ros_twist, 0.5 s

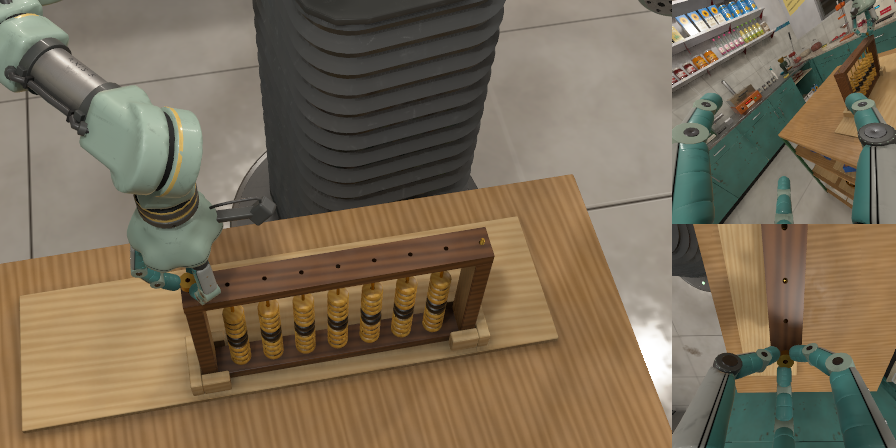R 496 -388 1065, 0 0 -100, 78 -63 0, 14, tips 0 -14 146, 14 8 146, -13 8 146. L 463 327 1140, 67 -74 -7, -74 -67 -4, 142, tips 0 82 147, 71 -41 147, -71 -41 147. Camera 1042 -401 2013, -50 17 -85, 31 95 0

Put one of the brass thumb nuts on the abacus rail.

right_twist: {linear: {x: 0.001, y: 0.000, z: -0.012}, angular: {x: 0.00, y: 0.00, z: 0.00}}
right_gripper: {position: 0.001}
right_thumb: {thumb_x: 0.000, thumb_y: 0.000, thumb_z: 0.000}
right_index: {index_x: 0.000, index_y: 0.000, index_z: 0.000}
right_middle: {middle_x: 0.000, middle_y: 0.000, middle_z: 0.000}
left_twist: {linear: {x: 0.000, y: 0.000, z: 0.000}, angular: {x: 0.00, y: 0.00, z: 0.00}}
left_gripper: {position: 0.142}
left_thumb: {thumb_x: 0.000, thumb_y: 0.000, thumb_z: 0.000}
left_index: {index_x: 0.000, index_y: 0.000, index_z: 0.000}
left_middle: {middle_x: 0.000, middle_y: 0.000, middle_z: 0.000}
